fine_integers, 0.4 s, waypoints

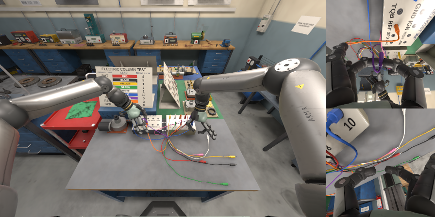R 514 -202 121, -41 5 -91, -48 -86 17, 18, tips 0 -19 129, 23 103 129, 0 17 131, -23 102 129. L 566 106 169, 4 -51 -86, 100 -5 8, 6, tips 0 13 129, 23 -77 145, 0 -11 131, -23 -77 145. Base. Head 0 44. Camera 139 1 691, 72 0 -70, 0 -100 0
51352,-20189,12062,28983,-8022,-6478,1780,0,-1883,12864,2303,10279,12905,0,1667,13091,-2303,10229,12949,56563,10594,16918,19647,18229,-4659,587,0,1281,12855,2303,-7750,14490,0,-1076,13058,-2303,-7703,14476,0,0,0,-10,7682

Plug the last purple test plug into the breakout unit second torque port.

52938,-27478,10564,30099,-4238,-2169,1768,0,-1866,12868,2303,10275,12918,0,1656,13099,-2303,10207,13016,60892,14387,15792,18096,22599,-3464,0,0,-481,11639,2303,-7758,14483,0,1651,10929,-2303,-7715,14467,-7,11,2,-29,7686
